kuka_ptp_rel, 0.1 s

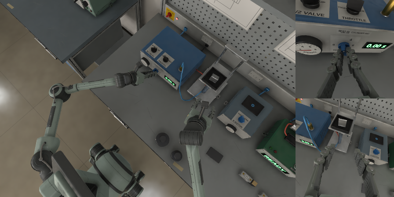R joints 106 34 -70 84 -111 84 40, 727 -140 287, 74 11 -67, 15 -99 0, 52. L joints 74 47 -65 94 -129 57 61, 768 197 64, 79 -20 -58, 4 -93 36, 10. Torso joints 231. Camera 416 -110 1061, 21 21 -96, 69 -73 -1

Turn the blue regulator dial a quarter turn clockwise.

R: PTP_REL {A1 0.10, A2 -0.06, A3 0.04, A4 -0.17, A5 0.07, A6 0.06, A7 -0.11}
L: PTP_REL {A1 1.67, A2 -0.70, A3 -1.89, A4 0.10, A5 -1.53, A6 1.97, A7 -0.92}
L: GRIP(0.2)
SET_torso({t1 -1.3})
